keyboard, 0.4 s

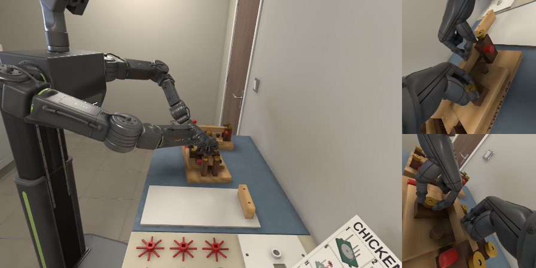R 82 499 917, 16 96 23, 56 -28 78, 0, tips 13 36 98, 22 42 105, 4 33 101, -8 35 51, -18 34 46. L 14 522 977, 0 100 0, -95 0 31, 14, tips 17 -26 104, 19 -53 105, 4 -52 104, -9 -35 47, -18 -35 43. Base. Camera 1469, 4 41 91, 100 -10 0

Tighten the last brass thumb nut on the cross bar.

R> middle 1 -1 0 L> e9 x14 thumb -1 0 0
